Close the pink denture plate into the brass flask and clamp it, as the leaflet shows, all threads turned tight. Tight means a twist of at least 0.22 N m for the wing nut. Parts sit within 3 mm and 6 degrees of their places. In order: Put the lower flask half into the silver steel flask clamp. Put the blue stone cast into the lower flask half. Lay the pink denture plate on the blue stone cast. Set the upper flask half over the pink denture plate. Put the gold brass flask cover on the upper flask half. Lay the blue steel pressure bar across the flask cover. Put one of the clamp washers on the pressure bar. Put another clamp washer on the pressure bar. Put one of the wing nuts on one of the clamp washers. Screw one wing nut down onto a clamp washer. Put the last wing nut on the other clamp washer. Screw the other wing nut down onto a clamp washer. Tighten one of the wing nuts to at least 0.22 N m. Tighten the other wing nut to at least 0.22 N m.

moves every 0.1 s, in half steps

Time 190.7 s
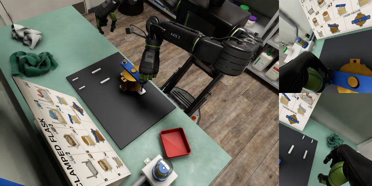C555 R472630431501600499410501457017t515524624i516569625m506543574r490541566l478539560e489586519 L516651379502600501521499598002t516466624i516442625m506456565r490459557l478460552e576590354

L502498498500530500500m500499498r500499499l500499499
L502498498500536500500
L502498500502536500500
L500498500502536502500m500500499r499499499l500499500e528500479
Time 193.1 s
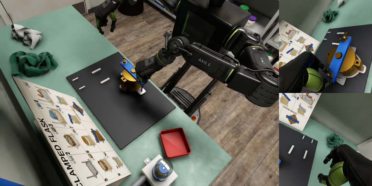C555 R472630431501600499410501457017t515524624i516569625m506543574r490541566l478539560e489586519 L515651379501600499600499503002t517466624i516442626m506455563r489457556l478458551e602601335

L502498502500530500500
L504496503500530500500t498471487i506530484e509506496
L504496503500530500500
L504498503500530500500
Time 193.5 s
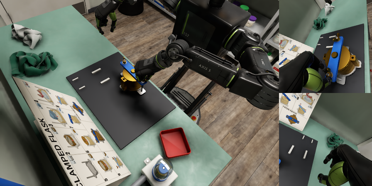C555 R472630431501600499410501457017t515524624i516569625m506543574r490541566l478539560e489586519 L515651379501600499598499481002t517466624i516442625m506455563r489457556l478458551e603603334

L504498503502530498500
L504496503502530498500
L504496501500532500500
L504498501500532500500
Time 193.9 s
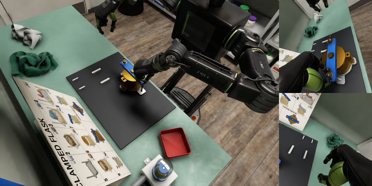C555 R472630431501600499410501457017t515524624i516569625m506543574r490541566l478539560e489586519 L515651379501600500591499459002t516466624i516442625m506455563r489457556l478458551e603606333

L504498501500530500500
L504496501500530500500
L504496501500528498500
L504498501500518498500
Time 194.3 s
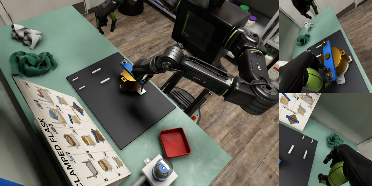C555 R472630431501600499410501457017t515524624i516569625m506543574r490541566l478539560e489586519 L515651379501600500581499441002t517466624i516442625m506455563r489457556l478458551e601610333

hold
hold
hold
hold
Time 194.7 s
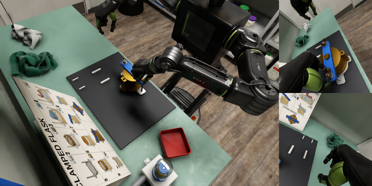C555 R472630431501600499410501457017t515524624i516569625m506543574r490541566l478539560e489586519 L515651379501600500580499440002t515466624i516442625m506455563r489457556l478458551e601611333

L506496501500512500500
L506496501500526502500e489508502
L504498501500530500500
L504498501500530500500
